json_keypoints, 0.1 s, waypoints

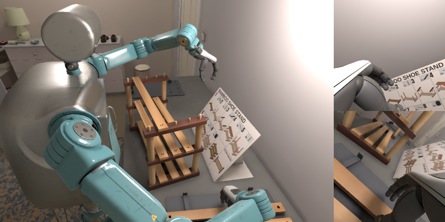R 505 -292 57, 0 0 -100, 20 98 0, 44, tips 16 18 125, 21 76 125, 4 76 126. L 595 128 398, 2 -16 -99, -98 -19 1, 44, tips 15 -17 124, 22 -76 126, 4 -76 125. Base. Camera 164 -612 767, 25 80 -55, 96 -29 0
{"right": {"points": [504.5, -291.9, 177.5, 498.0, -322.9, 57.4, 511.0, -260.5, 57.6], "thumb": [15.5, 17.6, 124.7], "index": [21.0, 76.3, 125.0], "middle": [4.4, 76.4, 125.5]}, "left": {"points": [592.3, 147.2, 516.2, 563.7, 121.7, 398.0, 626.3, 133.7, 397.5], "thumb": [15.0, -17.4, 124.3], "index": [21.5, -76.1, 125.8], "middle": [4.0, -76.2, 125.1]}, "base": [0.0, 0.0, 0.000]}

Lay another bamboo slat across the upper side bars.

{"right": {"points": [505.4, -291.6, 172.1, 497.9, -322.9, 52.2, 511.3, -260.4, 52.1], "thumb": [15.5, 16.9, 124.3], "index": [21.7, 76.5, 126.0], "middle": [4.5, 76.8, 125.5]}, "left": {"points": [591.8, 148.8, 515.5, 563.4, 122.7, 397.4, 627.1, 134.2, 397.2], "thumb": [15.2, -16.9, 124.4], "index": [21.5, -76.7, 125.7], "middle": [4.0, -76.5, 125.1]}, "base": [-0.2, 0.6, 0.000]}
